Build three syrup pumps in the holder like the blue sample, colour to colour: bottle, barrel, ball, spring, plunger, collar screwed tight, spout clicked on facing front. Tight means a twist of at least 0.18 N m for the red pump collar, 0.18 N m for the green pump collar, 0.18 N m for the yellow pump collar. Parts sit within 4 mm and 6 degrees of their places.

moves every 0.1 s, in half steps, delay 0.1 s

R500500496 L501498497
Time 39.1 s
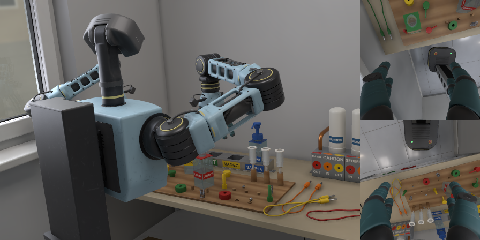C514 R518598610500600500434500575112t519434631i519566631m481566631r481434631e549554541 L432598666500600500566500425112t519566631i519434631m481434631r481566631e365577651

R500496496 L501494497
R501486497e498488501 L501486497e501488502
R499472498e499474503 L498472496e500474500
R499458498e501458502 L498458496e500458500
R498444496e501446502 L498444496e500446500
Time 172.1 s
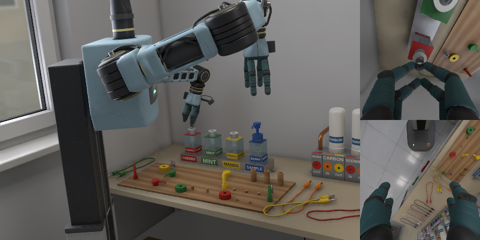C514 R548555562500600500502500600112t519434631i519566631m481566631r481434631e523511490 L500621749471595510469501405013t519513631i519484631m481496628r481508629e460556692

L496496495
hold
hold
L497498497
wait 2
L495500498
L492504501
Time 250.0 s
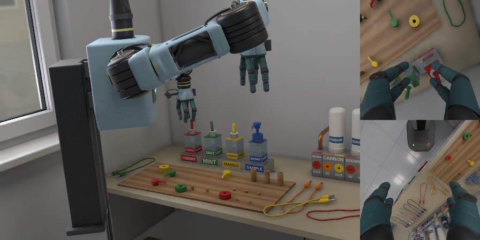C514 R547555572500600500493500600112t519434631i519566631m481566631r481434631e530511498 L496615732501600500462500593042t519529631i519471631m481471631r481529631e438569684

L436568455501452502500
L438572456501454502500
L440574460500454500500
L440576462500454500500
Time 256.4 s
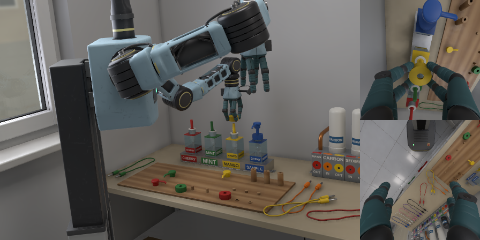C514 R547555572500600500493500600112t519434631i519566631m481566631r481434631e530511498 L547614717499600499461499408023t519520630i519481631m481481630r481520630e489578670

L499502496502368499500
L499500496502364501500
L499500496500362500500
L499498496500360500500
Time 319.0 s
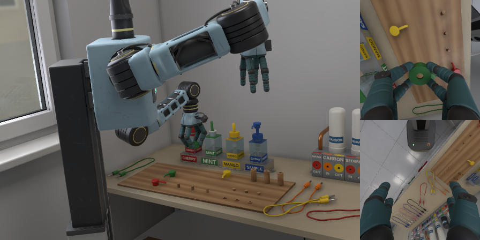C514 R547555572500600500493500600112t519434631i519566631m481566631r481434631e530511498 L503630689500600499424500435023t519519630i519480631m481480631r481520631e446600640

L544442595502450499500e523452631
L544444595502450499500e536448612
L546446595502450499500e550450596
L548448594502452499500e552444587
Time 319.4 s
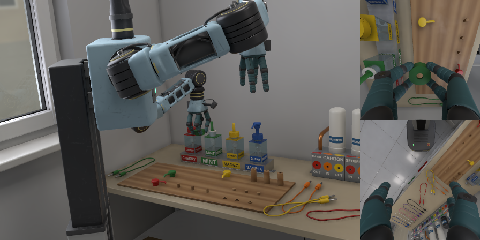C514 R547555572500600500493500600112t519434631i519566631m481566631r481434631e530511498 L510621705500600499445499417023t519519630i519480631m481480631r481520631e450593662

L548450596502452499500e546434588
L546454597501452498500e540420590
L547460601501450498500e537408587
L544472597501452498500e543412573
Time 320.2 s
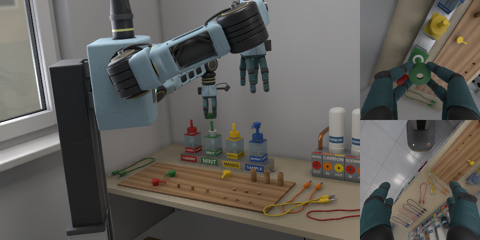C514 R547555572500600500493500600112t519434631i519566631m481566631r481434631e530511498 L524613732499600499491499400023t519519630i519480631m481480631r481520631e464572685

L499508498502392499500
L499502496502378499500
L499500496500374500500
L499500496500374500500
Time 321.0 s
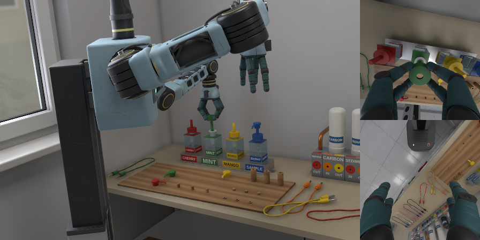C514 R547555572500600500493500600112t519434631i519566631m481566631r481434631e530511498 L524615733500600500593500463023t519519630i519480631m481480631r481520631e472578679

L497498497501372502500
L499498498501380502500
L499498498500412500500
L499498496
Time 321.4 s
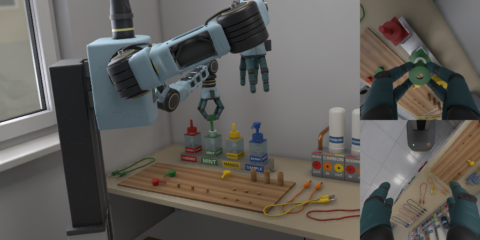C514 R547555572500600500493500600112t519434631i519566631m481566631r481434631e530511498 L524615733500600500595500531023t519519630i519480631m481480631r481520631e477580676

hold
hold
hold
hold
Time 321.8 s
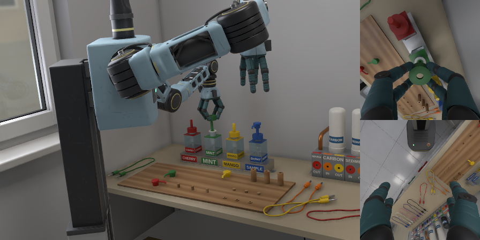C514 R547555572500600500493500600112t519434631i519566631m481566631r481434631e530511498 L524615733500600500590500544023t519519630i519480631m481480631r481520631e478580674

L499510498
L499520496501500502500
L499528496
L499528496
L499524498
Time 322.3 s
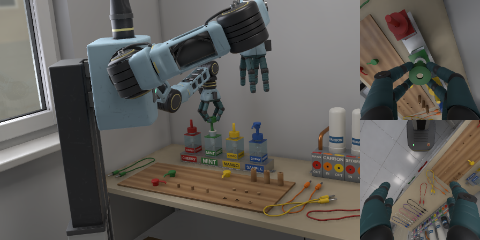C514 R547555572500600500493500600112t519434631i519566631m481566631r481434631e530511498 L524618733499600500590501544023t519519630i519480631m481480631r481520631e478581674

L498520499i501511496m501513495r501488496
L498512499
hold
hold
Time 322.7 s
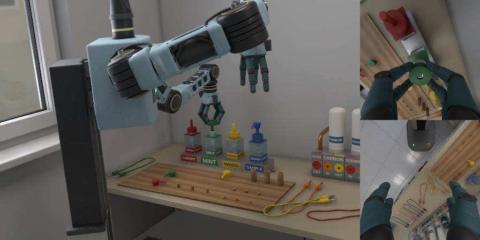C514 R547555572500600500493500600112t519434631i519566631m481566631r481434631e530511498 L524621733499600500590501544023t519519630i519480630m481481631r481520631e478581673

hold
L499498498
L499492496
L499492496
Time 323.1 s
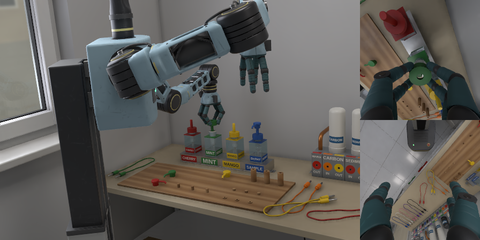C514 R547555572500600500493500600112t519434631i519566631m481566631r481434631e530511498 L524621733499600500590501544023t519520630i519481630m481481630r481520631e478581673

L498494494
L498500494
L498508494i501510497m501512496r501488496
hold
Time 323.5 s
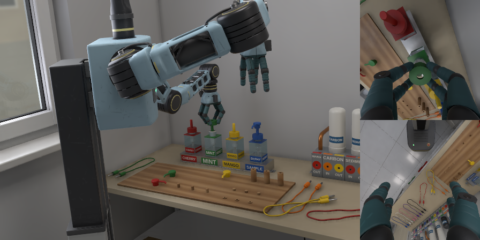C514 R547555572500600500493500600112t519434631i519566631m481566631r481434631e530511498 L524621733499600500590501544023t519520630i519481630m481481630r481520631e478581673

hold
hold
hold
L499498498
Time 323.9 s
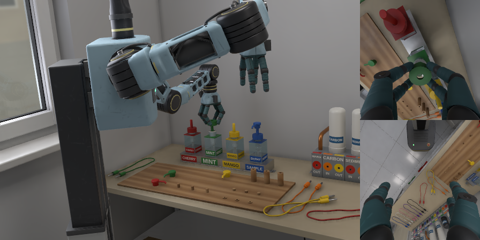C514 R547555572500600500493500600112t519434631i519566631m481566631r481434631e530511498 L524621732499600501590500544023t519520630i519481630m481481630r481520631e478581673

L498492499
L496492501i501510497m501512496r501488496
L495494504t499493498i501510497m501512496r501488496
L494502502i501510497m501512496r501488496
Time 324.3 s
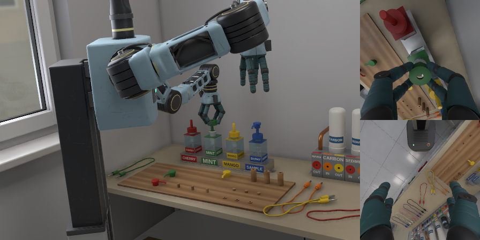C514 R547556572500600500493500600112t519434631i519566631m481566631r481434631e530511498 L524621733499600500590501544023t519519630i519480630m481481630r481520631e479581673

L496508499i501510497m501512496r501488496
Li501510497m501512496r501488496
Li501510497m501512496r501488496
L498506499i501510497m501512496r501488496
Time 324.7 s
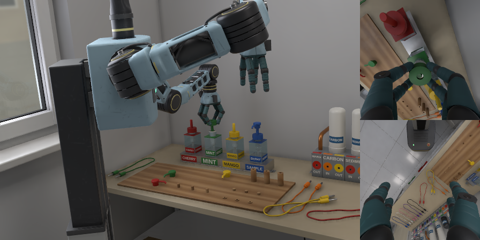C514 R547555572500600500493500600112t519434631i519566631m481566631r481434631e530511498 L524621733499600500590500544023t519520630i519480630m481481630r481520631e478581673

Li501510497m501512496r501488496
Li501510497m501512496r501488496
Li501510497m501512496r501488496
Li501510497m501513496r501488496
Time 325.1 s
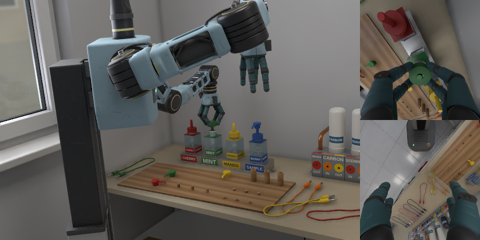C514 R547555572500600500493500600112t519434631i519566631m481566631r481434631e530511498 L524622733499600500590501544023t519520630i519480630m481480630r481520631e478581673

Li501510497m501513496r501488496
L499498496i501510497m501513496r501488496
L499498496i501510497m501513496r501488496
Li501510497m501513496r501488496
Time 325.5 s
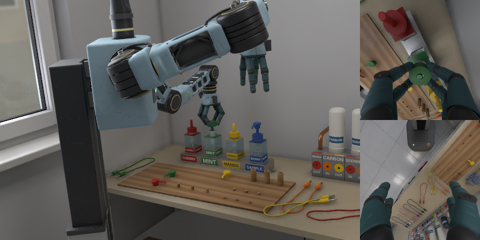C514 R547555572500600500493500600112t519434631i519566631m481566631r481434631e530511498 L524622733499600500590501544023t519519630i519480630m481480631r481520631e478581673

Li501510497m501513496r501488496
Li501510497m501513496r501488496
L497496497i501510497m501513496r501488496
Li501510497m501513495r501488496
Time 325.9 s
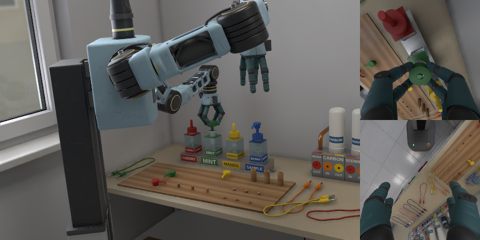C514 R547555572500600500493500600112t519434631i519566631m481566631r481434631e530511498 L524622733499600500590501544023t519519630i519480630m481480631r481520631e478581673

L497506497499498498500i501510497m501513495r501488496
L498522494500492500500i501510497m501513495r501488496
L498534492500486500500i501510497m501513496r501488496
L498536494500484500500i501510497m501513496r501488496
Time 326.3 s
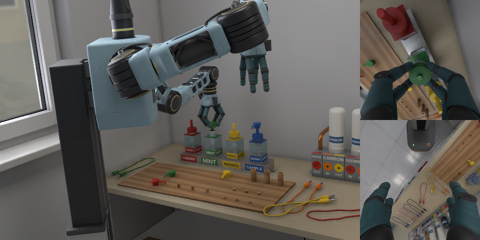C514 R547555572500600500493500600112t519434631i519566631m481566631r481434631e530511498 L524624733499600500589501546023t519520630i519480630m481480630r481520631e478582673

L497530497502482499500i501510497m501513496r501488496
L499522496502482499500i501510497m501513496r501488496
L499514496500510500500i501510497m501513496r501488496
L498508499500558500500i501511497m501513495r501488496
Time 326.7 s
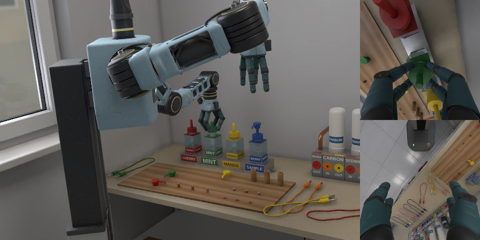C514 R547555572500600500493500600112t519434631i519566631m481566631r481434631e530511498 L524628732500600500584500554023t519519630i519480630m481480631r481519631e479583671

L498506499500604500500
L498506499500634500500
L498506499500646500500
L497506497498648501500
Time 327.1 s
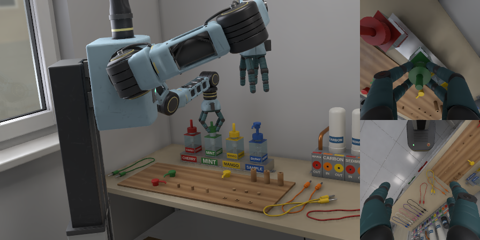C514 R547555572500600500493500600112t519434631i519566631m481566631r481434631e530511498 L524629732500600501600500504023t519519630i519480631m481480630r481519631e476582673

L497506497498650501500
L498502499498650499500
L497500497498650499500
L497500497499648498500
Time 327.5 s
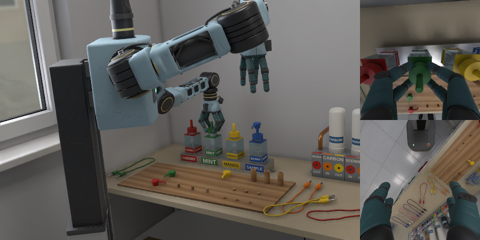C514 R547555572500600500493500600112t519434631i519566631m481566631r481434631e530511498 L524629733500600501571501429023t519519630i519480631m481480630r481519630e471581677

L497500497499648498500
L497500497500648500500
L497500497500648500500i501511497m501513496r501489497
L497500497498648501500i501511497m501513496r501489497
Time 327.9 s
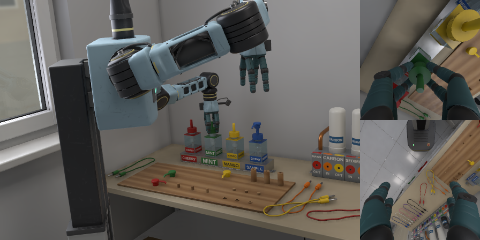C514 R547555572500600500493500600112t519434631i519566631m481566631r481434631e530511498 L524630732500600501496501400023t519519630i519480631m481480630r481519630e467578680

L497500497498648501500i501511497m501513496r501489497
L497500497498648501500i501511496m501513495r501489496
L497500497498648499500i501511496m501513495r501488496
L497500497499648498500i501511497m501513496r501488496
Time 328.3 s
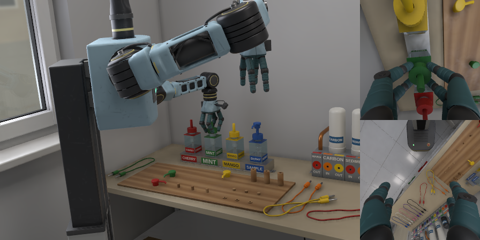C514 R547555572500600500493500600112t519434631i519566631m481566631r481434631e530511498 L524630732500600500424500435023t519519630i519480630m481480630r481519631e464574684

L498500499499648498500
L498500499500648500500
L497500497500648500500
L497500497500648500500
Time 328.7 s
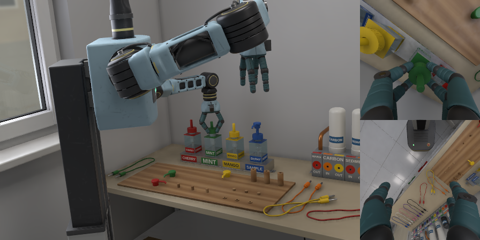C514 R547555572500600500493500600112t519434631i519566631m481566631r481434631e530511498 L524630732500600500401500511023t519519630i519480631m481480630r481519631e462570687

L497500497498648501500
L498500499498648501500
L498500499500648500500
L497500497499648498500
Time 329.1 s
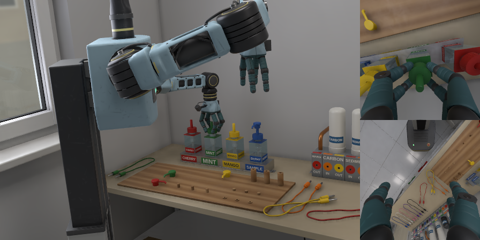C514 R547555572500600500493500600112t519434631i519566631m481566631r481434631e530511498 L524630732500600500440500580023t519519630i519480631m481480630r481519631e461566689

L497500497499648498500
L497500497500648500500
L498500499500624500500
L497500497500580500500
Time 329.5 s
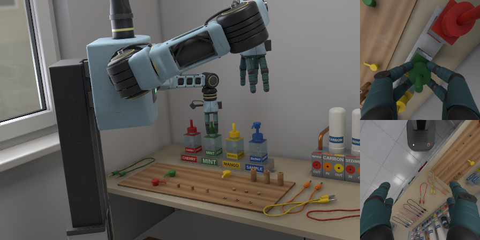C514 R547555572500600500493500600112t519434631i519566631m481566631r481434631e530511498 L524630732500600500517500598023t519519630i519480631m481480630r481519631e461563691

hold
hold
hold
Lt500494498i501511496m501513496r501489496
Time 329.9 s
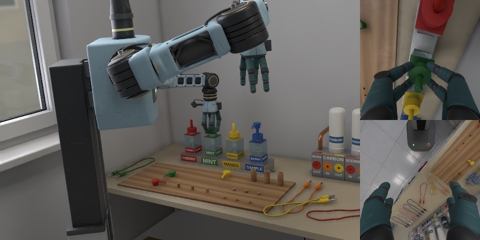C514 R547555572500600500493500600112t519434631i519566631m481566631r481434631e530511498 L524630732500600500541500591023t519519630i519480631m481480630r481519631e460562691

Lt500495499i501509497m501510497r501491497
Lt500498499i500503499m500503499r500497499
Lt500501500i500499500m500499500r500501500
Lt500503500i500496500m500496500r500503500
Lt500505500i500495500m500495500r500505500
hold
Lt500502500
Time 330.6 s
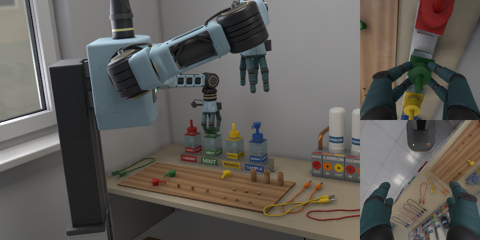C514 R547555572500600500493500600112t519434631i519566631m481566631r481434631e530511498 L524630732500600500542500591029t519523630i519477631m481477630r481523631e460562691

hold
L499496498500492500500t500501500i500499500m500499500r500502500
L498496499500458500500i500499500m500499500
L498496499500416500500t500502500m500498500
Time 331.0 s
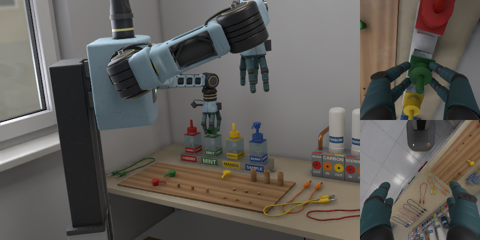C514 R547555572500600500493500600112t519434631i519566631m481566631r481434631e530511498 L524630732500600500541500591034t519525630i519474631m481475630r481526631e460562691

L497496497502384499500i500499500
L497496497502368499500t500501500
L497496497501364502500t500501501m500499501
L497498497500362500500
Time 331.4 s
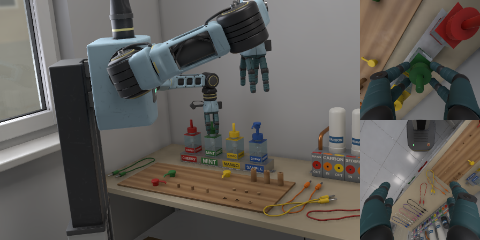C514 R547555572500600500493500600112t519434631i519566631m481566631r481434631e530511498 L524630732500600500489500599037t519527630i519474631m481473630r481527631e460563690

L499498498500362500500
L499498496500362500500
L499498496500362500500
L497498497500362500500
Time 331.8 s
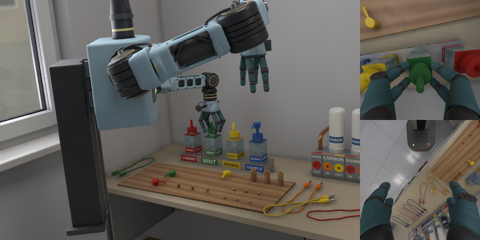C514 R547555572500600500493500600112t519434631i519566631m481566631r481434631e530511498 L524630732500600500423500564038t519527631i519473631m481472631r481527631e461566689

L497498497501362502500
L497498497501362502500
L497498497501362502500
L497498497502362499500
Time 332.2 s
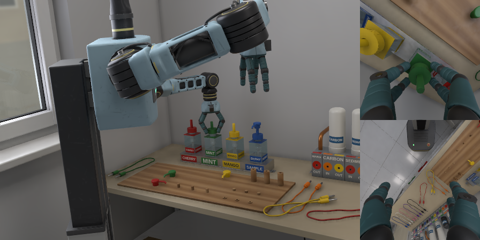C514 R547555572500600500493500600112t519434631i519566631m481566631r481434631e530511498 L524630732500600499400500493038t519527631i519473631m481472631r481527631e462570687

L497498497502362499500
L497498497502362499500
L499498498500360500500
L499498498500360500500
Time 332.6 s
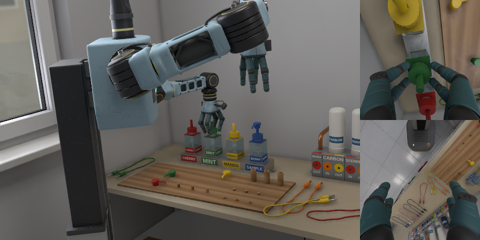C514 R547555572500600500493500600112t519434631i519566631m481566631r481434631e530511498 L524630732500600500433500426038t519527631i519473631m481472631r481527631e464574684

L499498498500362500500
L499498496501362502500
L497498497501362502500
L497498497501362502500
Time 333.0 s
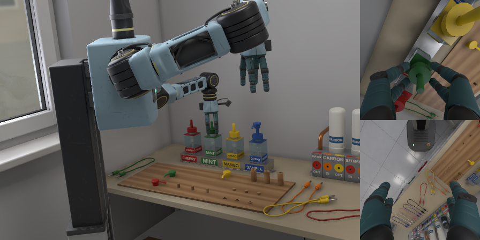C514 R547555572500600500493500600112t519434631i519566631m481566631r481434631e530511498 L524630732501600500504500400038t519527631i519473631m481472631r481527631e467577681

L497498497502362501500e521516481
L499498496502362501500
L499498496502362501500
L499498496500362500500t500494500i500505501m500507500r500495501
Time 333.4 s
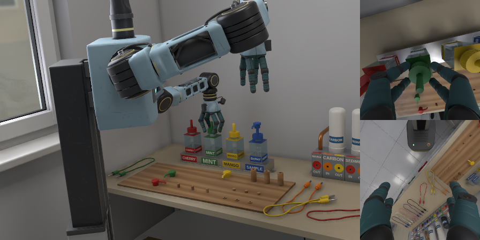C514 R547555572500600500493500600112t519434631i519566631m481566631r481434631e530511498 L524630732500600500572500431038t519527631i519473631m481472631r481527631e470580677

L499498496500362500500t500498499i500501500m500503499r500498500
L499498496500368500500t500495499i500507499m500508498r500493499
L498498499501404502500t500495500i500505500m500506500r500494500
L497498497501446502500t500496500m500504500r500495500
